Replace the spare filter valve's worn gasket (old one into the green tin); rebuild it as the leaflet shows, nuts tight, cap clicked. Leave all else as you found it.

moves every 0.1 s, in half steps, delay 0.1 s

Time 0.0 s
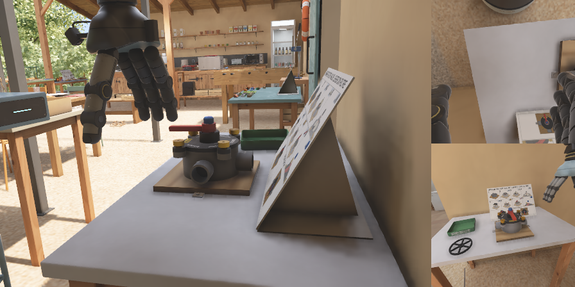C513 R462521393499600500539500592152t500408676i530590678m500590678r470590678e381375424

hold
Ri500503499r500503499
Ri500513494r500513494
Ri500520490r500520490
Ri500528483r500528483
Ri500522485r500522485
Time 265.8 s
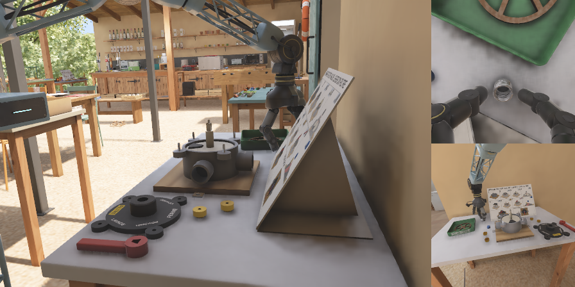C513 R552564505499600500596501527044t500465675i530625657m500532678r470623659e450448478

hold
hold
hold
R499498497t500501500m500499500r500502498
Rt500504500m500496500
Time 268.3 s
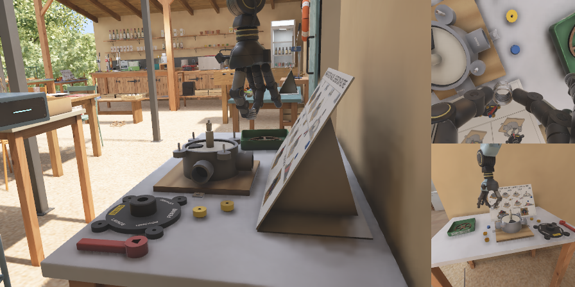C513 R521531482502600500560499580026t500473675i530598675m500523677r470603673e424401457

R396462420498456503500e419430452
R407480429499460502500e432448458
R427504443499468502500
R454516464500480504500
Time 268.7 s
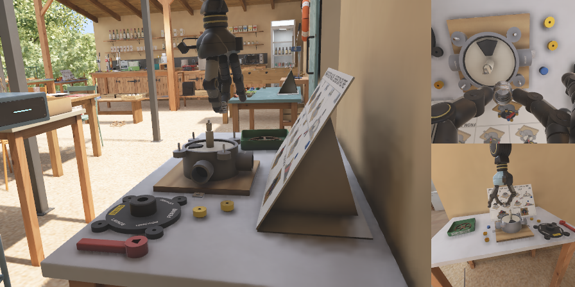C513 R500524467502600500534499594026t500473675i530595676m500523677r470601674e408387447

hold
R497502498
hold
hold
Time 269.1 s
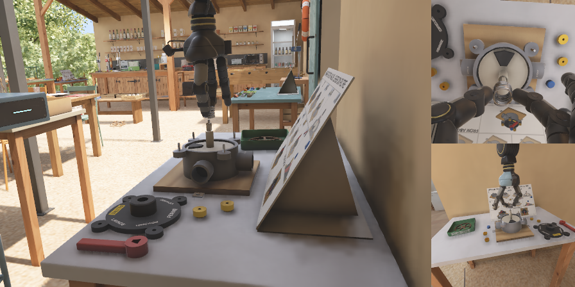C513 R495526463500600500525500597026t500473675i530595677m500523677r470601674e405385444

R500502500
R500508500
R500528500
R500548500
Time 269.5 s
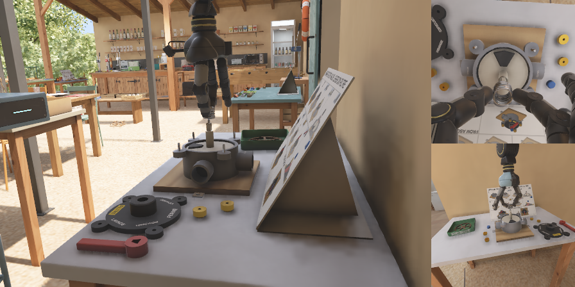C513 R495527463500600500525500597026t500473675i530595677m500523677r470601674e406386444

R500556500
R500550500
R500542500
R500536500
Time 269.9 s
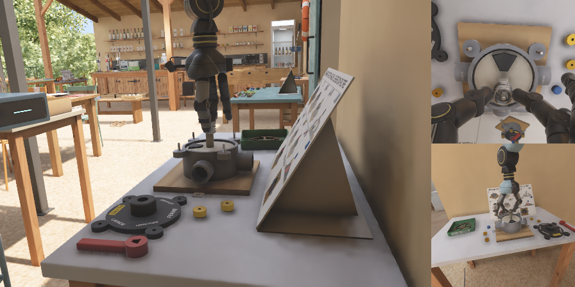C513 R495537463499600500525500597026t500473675i530595677m500523677r470601674e411390444

R500528500
R500518500
R500510500
hold
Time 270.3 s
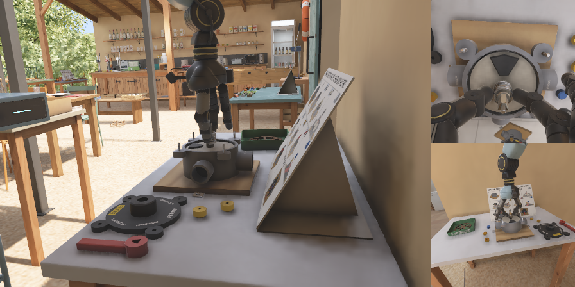C513 R495543463499600500525500597026t500473675i530595677m500523677r470601674e414392444

hold
hold
R498500499
R498502499
R498506499
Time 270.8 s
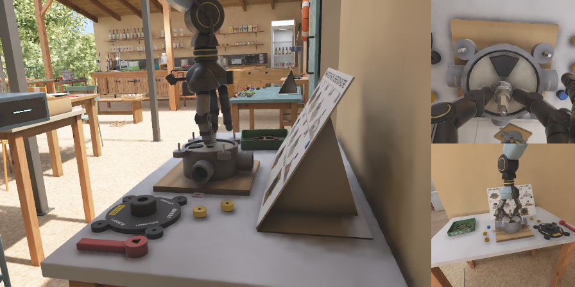C513 R495543463500600500525500597026t500473675i530595677m500523677r470601674e415392444

R500508500
R500510500
R500510500
R500508500
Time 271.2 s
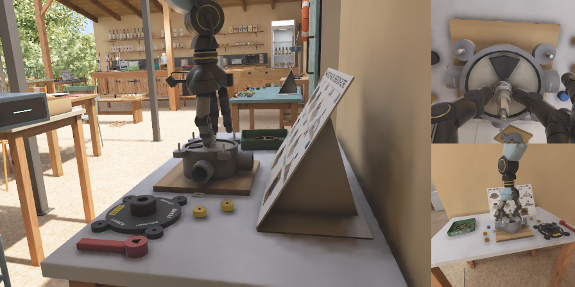C513 R495545463500600500525500597026t500473675i530595677m500523677r470601674e416393444

R500498500
hold
hold
hold
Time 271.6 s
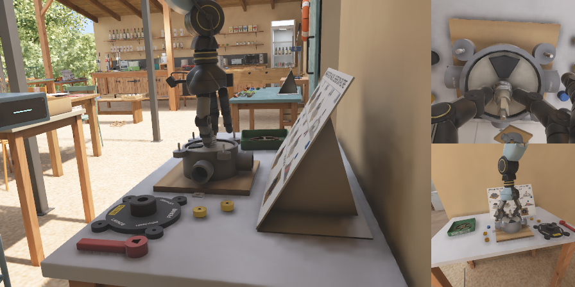C513 R495545463500600500525500597026t500474675i530595677m500523677r470601674e416393444

hold
hold
R498500499500498500500t500506498m500491497r500504498
Rt500501500m500499500r500501500
Rt500499500m500501500
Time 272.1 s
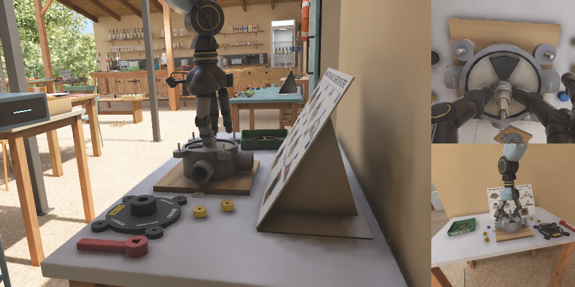C513 R495545463500600500524500597027t500473675i530595677m500524678r470602674e416393444

R500500500
R500500500500502500500t500499500
R498494499t500499500m500501500
R489470496t500495500i500506497m500505500r500506497
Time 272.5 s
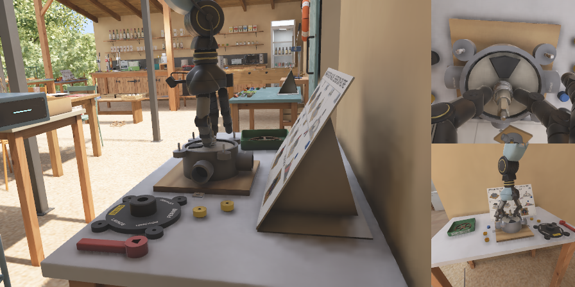C513 R495545463500600500525500597030t500472675i530595677m500525678r470600675e416393444

R473448491t500490500i500517491m500511500r500509495
R436448474t500488500i500519489m500512500r500513491
R405468456t500488500i500516490m500512500r500516488
R391490433500500500500i500512491m500507500r500511492
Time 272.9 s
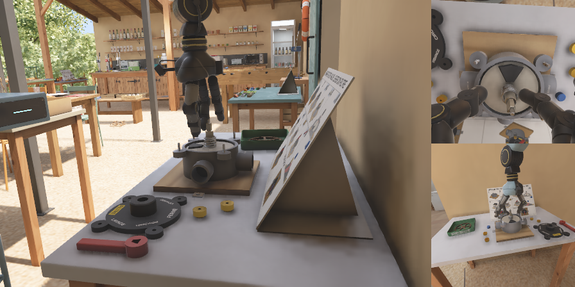C513 R486537460500600500525500597050t500462676i530611668m500536678r470609670e408387443

R395502419i500511491r500510492
R410508405r500506495
R427510392499500502500i500505496r500505496
R447512381r500506495
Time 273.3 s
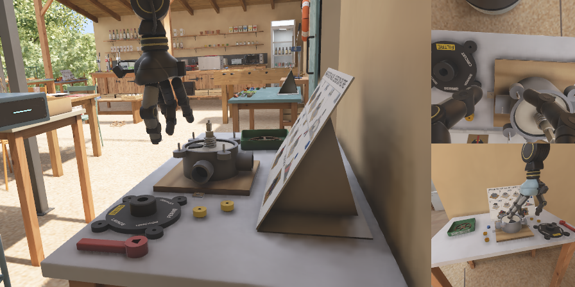C513 R466537443501600500525500597061t500457675i530623658m500541678r470616665e393378437

R465516375i500501499r500505496
R484534377r500505496
R497552387r500505496
R505572417r500504496
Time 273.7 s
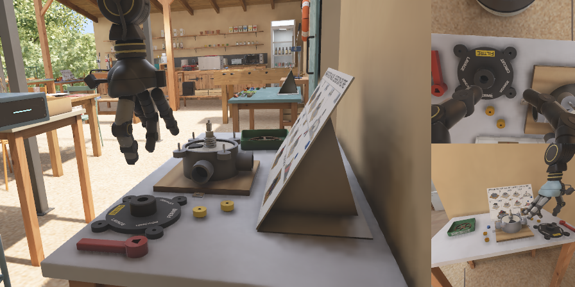C513 R459542419500600501525499597061t500456675i530624657m500541678r470621660e390378427

R503576451
R502552480
R501520494
R500500500
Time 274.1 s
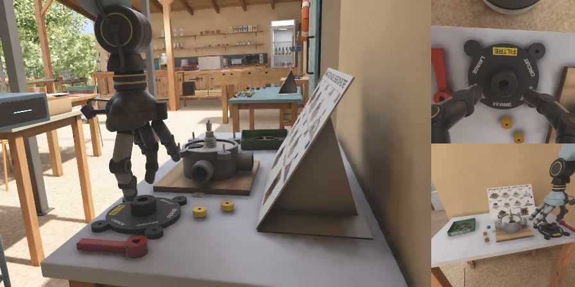C513 R460554409500600501525500597061t500456675i530624657m500541678r470624657e399386417

hold
hold
hold
hold
hold
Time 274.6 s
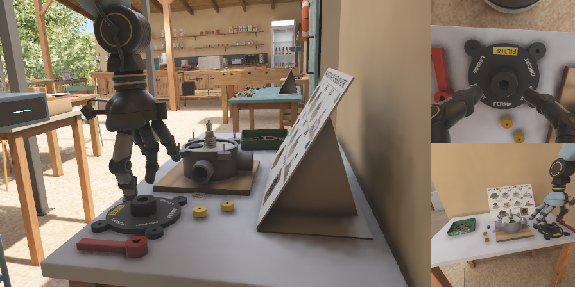C513 R460554410500600500525500597061t500456675i530624657m500541678r470625657e399386418

R501500503
hold
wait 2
R498516499
R498534499500498500500
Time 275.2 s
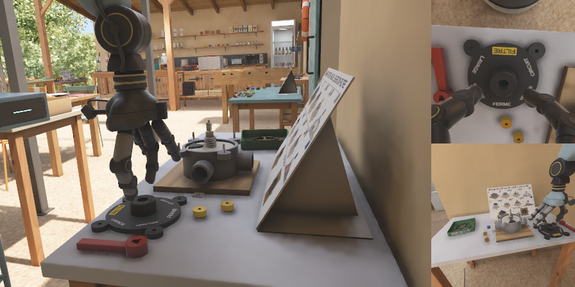C513 R460554410500600500525500597061t500456675i530624657m500541678r470625657e399386418

R500542500
R500538500
R500526500
R500520500
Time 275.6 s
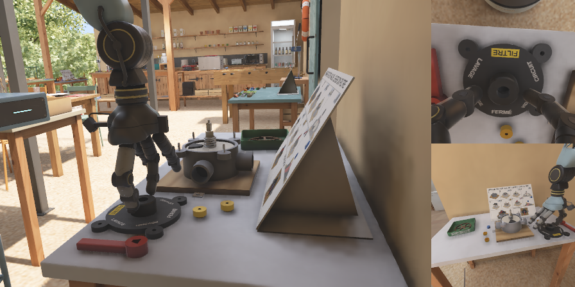C513 R460561410500600500524500597061t500456675i530625657m500541678r470625657e405390417

R500510500
hold
hold
Rt500501500m500499500
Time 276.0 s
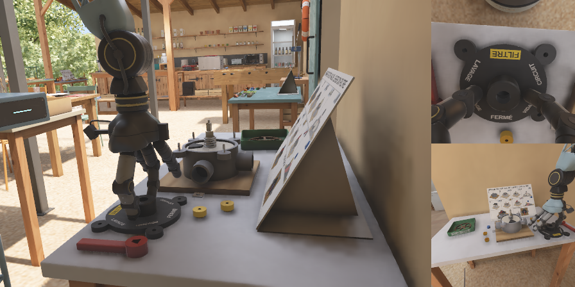C513 R460564410500600500524500597061t500456675i530625657m500541678r470625657e407392416

Rt500505500m500495500
Rt500508500m500492500
Rt500511500m500489500
Rt500511500m500488500
Rt500502500m500494499r500500501
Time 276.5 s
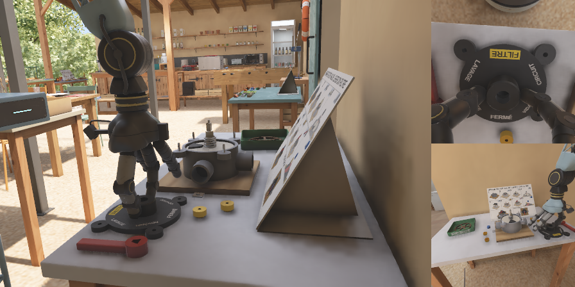C513 R460564410500600500524500597048t500463676i530625657m500535678r470625657e407392416

Rt500511497i500494505m500481494r500495505
Rt500520494i500493506m500468488r500493506
R500498500t500523492i500493506m500464486r500491508
R500484500t500525492i500492506m500463486r500492507
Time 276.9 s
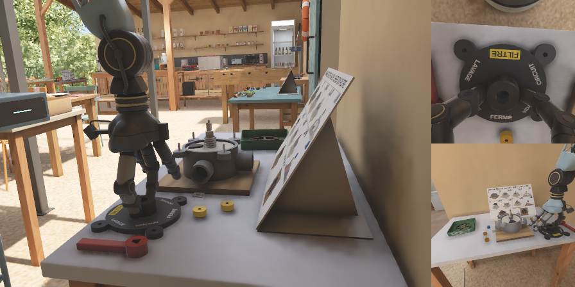C513 R460564410500600500524500597046t500464676i530619661m500533678r470619662e407392416

R500464500i500492506r500492506
R501426503i500492506r500493505e448458521
R504394509i500492505r500495503
R511372521i500492505r500499501
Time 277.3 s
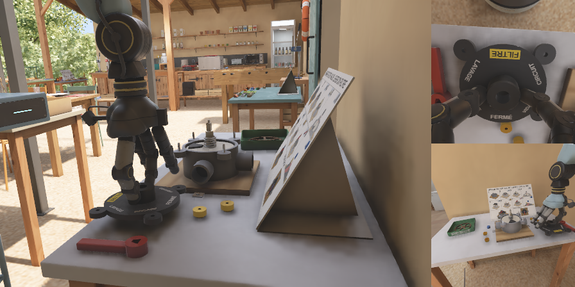C513 R460554410500600500524500597045t500465675i530611668m500533678r470608670e402388418

R518372532i500493504
R536386554i500493504
R550406576
R561436597i500495502
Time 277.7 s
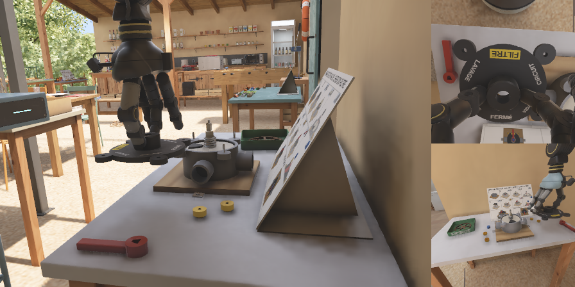C513 R465530418501600500524500597045t500465675i530602673m500533678r470606671e386377426

R569462608
R572478614i500497501
R573482615i500497501
R570484613
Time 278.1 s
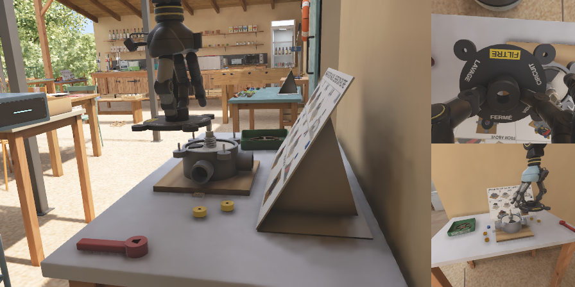C513 R479522440500600499524501597045t500465675i530597675m500533678r470606671e390377434

R569488611
R558506595
R544520570
R523518537
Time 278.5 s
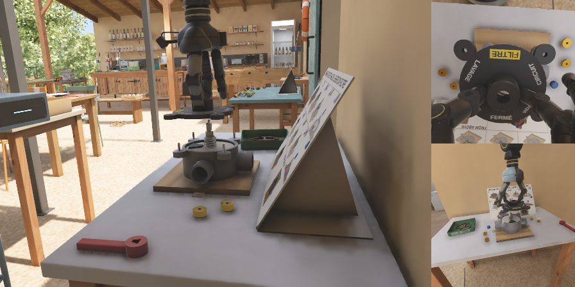C513 R492522460499600499524501597045t500465675i530595676m500533678r470607671e401382441

hold
R498498499
hold
R500500500
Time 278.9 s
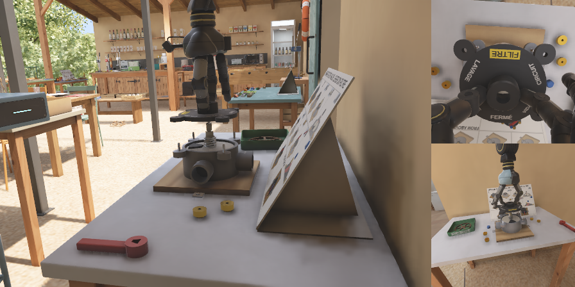C513 R494524463500600499524501597045t500465675i530595676m500533678r470607671e404385442

hold
hold
R498502499
R498506499501500498500
R498522499
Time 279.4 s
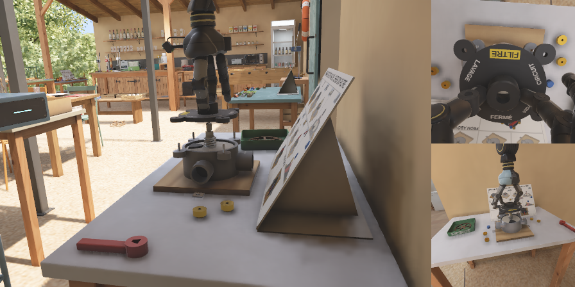C513 R494524463500600500524500597045t500465675i530595676m500533678r470607671e404385442

R500536500
R500542500
R500536500
R498524499
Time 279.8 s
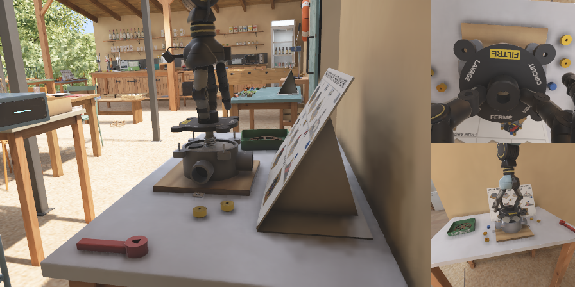C513 R494531463500600500524500597045t500465675i530595676m500533678r470607671e407387442

R500518500
hold
hold
hold
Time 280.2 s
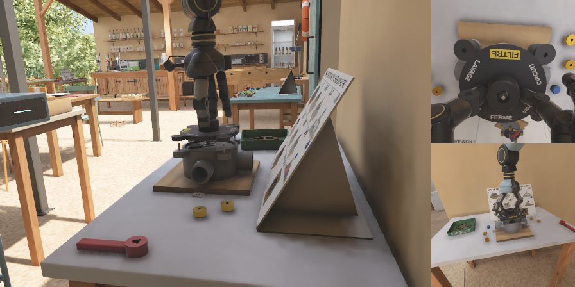C513 R494535463501600500524500597045t500465675i530595676m500533678r470607671e410389442

hold
hold
R500500500
R500502500
R500504500
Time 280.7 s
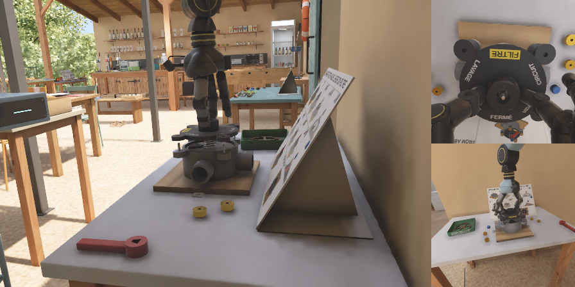C513 R494535463501600500524500597045t500465675i530595676m500533678r470607671e410389442

R500506500
R498510499
R498512499
R499510502
